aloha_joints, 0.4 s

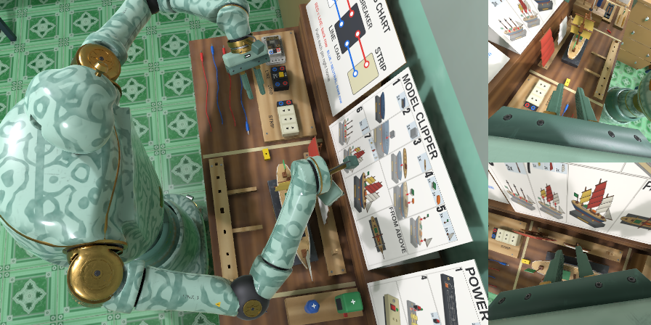R joints 76 18 -53 89 95 -121 -113, 594 -69 222, 35 18 -92, 47 -88 1, 24. L joints 61 66 -44 117 -100 83 -57, 458 215 237, 17 -64 -75, -97 -25 -1, 24. Torso joints 310. Base. Camera 372 -375 1225, 2 37 -93, 99 -14 -3
[1.062, 1.154, -0.772, 2.035, -1.752, 1.447, -0.992, 0.22, 1.329, 0.306, -0.919, 1.549, 1.657, -2.105, -1.964, 0.22, 0.310, 0.000, 0.000, 0.000]

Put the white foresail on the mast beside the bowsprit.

[1.062, 1.154, -0.772, 2.035, -1.752, 1.447, -0.992, 0.22, 1.337, 0.278, -0.980, 1.496, 1.550, -2.102, -1.688, 0.22, 0.310, 0.000, 0.000, 0.000]
